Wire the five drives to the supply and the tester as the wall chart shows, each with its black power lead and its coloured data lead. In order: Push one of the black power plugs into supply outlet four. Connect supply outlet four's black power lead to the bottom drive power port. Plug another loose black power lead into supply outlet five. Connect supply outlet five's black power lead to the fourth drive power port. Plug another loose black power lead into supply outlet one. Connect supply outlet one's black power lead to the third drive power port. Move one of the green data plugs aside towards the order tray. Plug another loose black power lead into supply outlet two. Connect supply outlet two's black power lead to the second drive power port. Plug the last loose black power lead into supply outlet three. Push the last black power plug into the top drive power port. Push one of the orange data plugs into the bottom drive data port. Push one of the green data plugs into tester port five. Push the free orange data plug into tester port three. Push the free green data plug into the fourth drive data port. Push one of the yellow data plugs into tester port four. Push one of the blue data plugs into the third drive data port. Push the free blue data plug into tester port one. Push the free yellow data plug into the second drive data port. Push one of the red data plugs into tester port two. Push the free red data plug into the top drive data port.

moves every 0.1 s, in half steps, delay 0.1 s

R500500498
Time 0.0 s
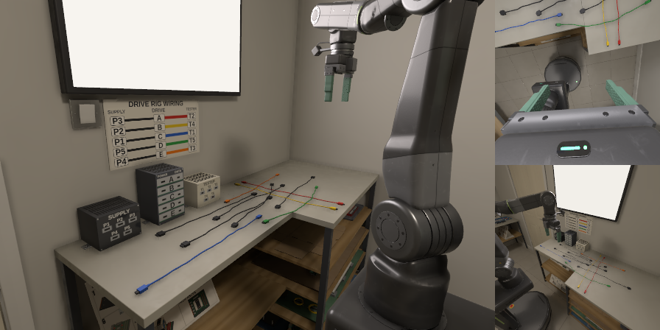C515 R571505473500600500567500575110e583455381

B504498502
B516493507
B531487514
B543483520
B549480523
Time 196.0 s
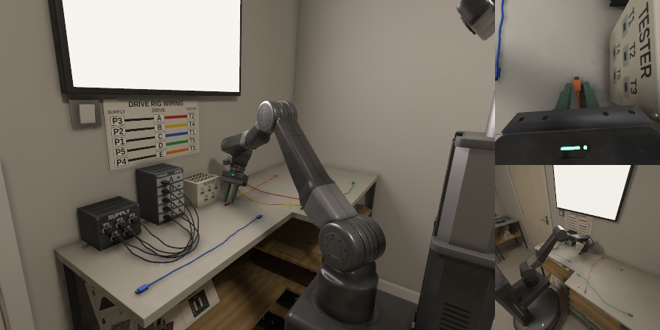C515 R482614527475587457413500549023e525518476

hold
hold
hold
R500498498500500500477
hold
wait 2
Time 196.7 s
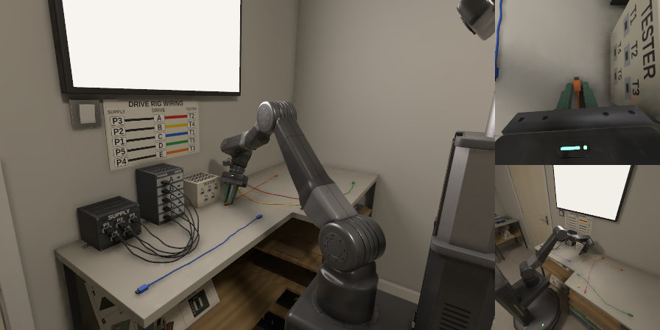C515 R482614527475587456413500549013e525518476

hold
hold
R502486496
R501462494500502500500
R505432488498508502500
R508408477494514505500
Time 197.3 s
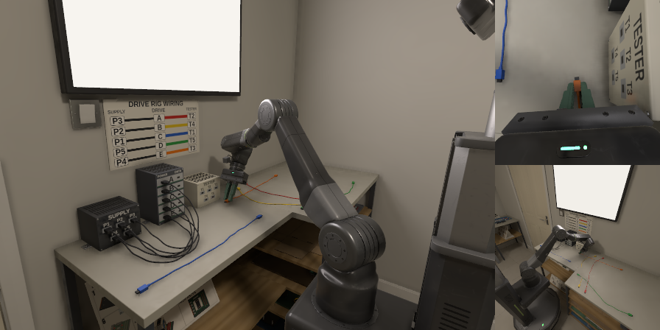C515 R482609527475586457414500550013e526517475

R509392469492520505500
R511384463492524505500
R512382459491526507500
R512384457491526507500
R512386457493524507500
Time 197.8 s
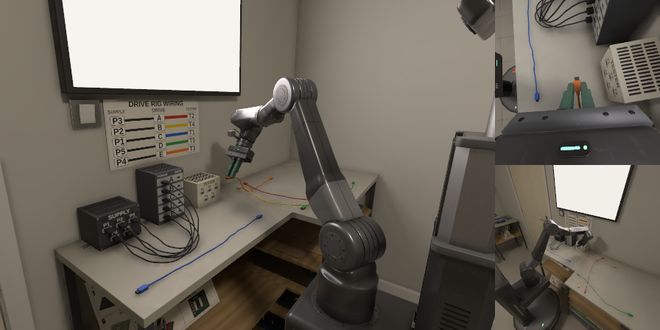C515 R485580518461582458426500568013e536501461

R514386455495524506500
R516386452495526506500
R514388451495528506500
R514390449497528506500
R516390448497526506500
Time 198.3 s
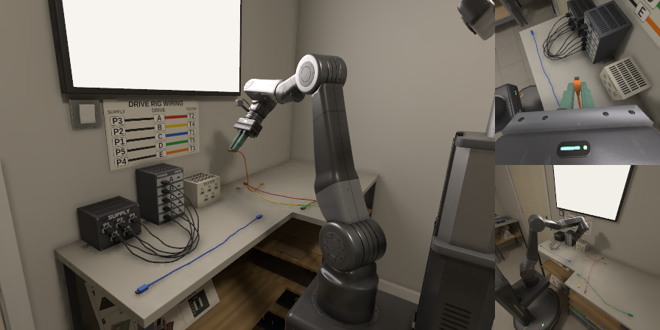C515 R488550506447577465445500584013e549488441

R516390448497526506500
R516390448496526504500
R514390449497526506500
R514394449499526506500
R506408455498524504500
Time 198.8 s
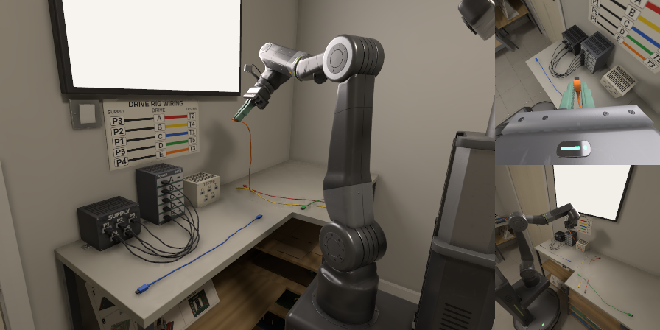C515 R492520492435573478468500595013e561481418

R493428466498520504500
R471460484498514504500
R448494501498510504500
R425524515
R408544524500502500500
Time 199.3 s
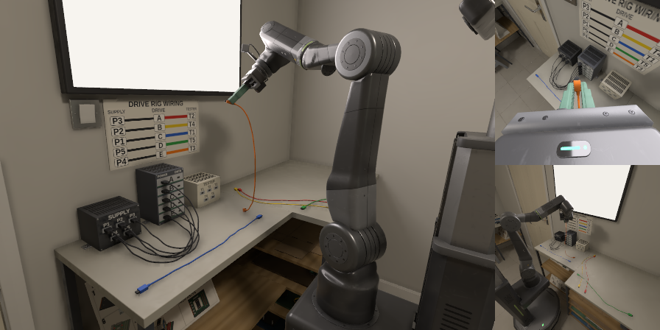C515 R485508487430571487483500598013e565480409

R402558529
R404566528502504500500
R420578521502510498500
R443596509501518494500
R468610497501524492500
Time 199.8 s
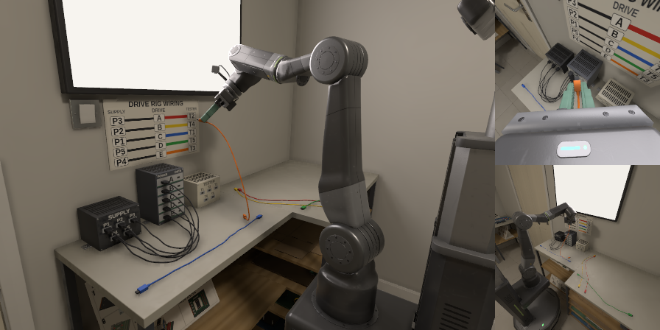C515 R461527494431572491488501599013e554482421

R485618489501530490500
R493620487501532488500
R495620486501530488500
R495620486501530488500
R495622486499530490500
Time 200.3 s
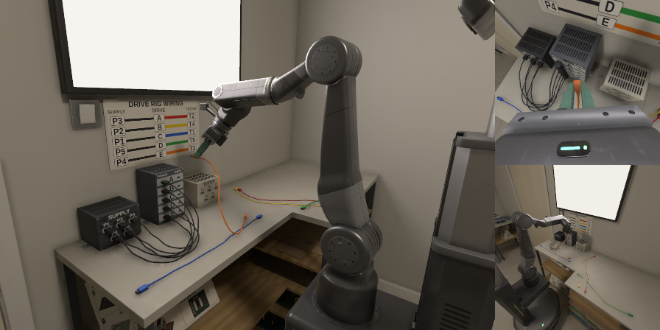C515 R456559492439579509515500599013e550482419

R495622488497530490500
R495620488497530490500
R495620488497530488500
R493618489497530490500
R487604493495528492500
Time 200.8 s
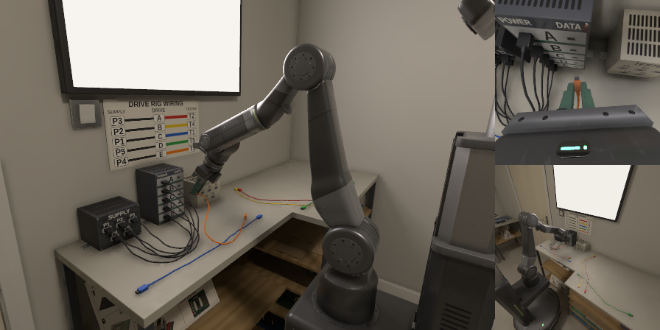C515 R454592489452585522542500591013e538486423

R478580498495524494500
R472554502498518496500
R468528507500512500500
R475510508500508502500
R487502507
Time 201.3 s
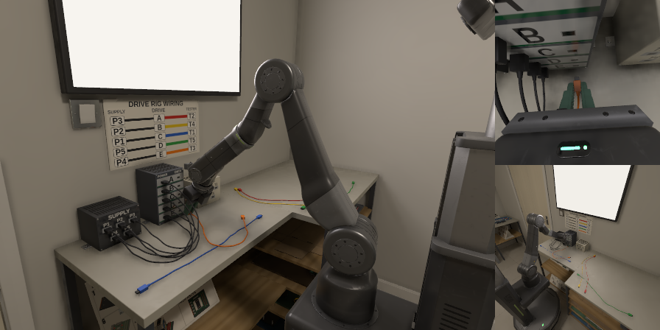C515 R447609489459587528557500582013e521493429

R492498505
hold
R500498502
hold
R500498500
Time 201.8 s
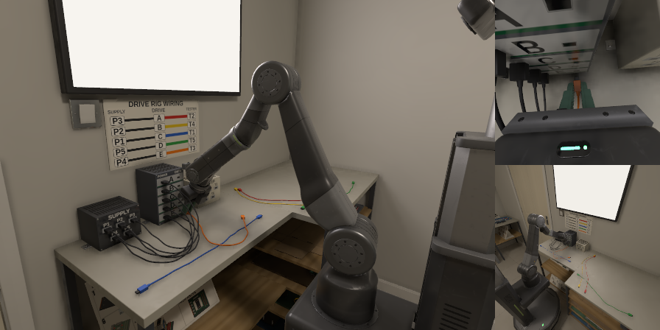C515 R445609490459587529558500582013e520494430

hold
hold
R494500505
R487500511502500500500
R487500511
R489498509
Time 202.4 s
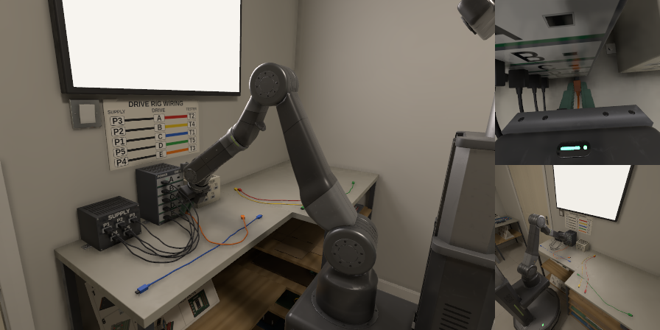C515 R443609492459587529558500582013e518495430

R489498507
R485498511500500500500
R479498514
R477500516
R479500514
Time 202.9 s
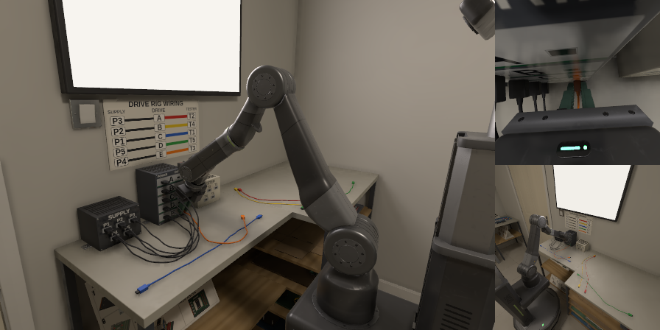C515 R441609493461588528558499582013e516497432

R483500512
R493500507
R502500500
R504500498
hold
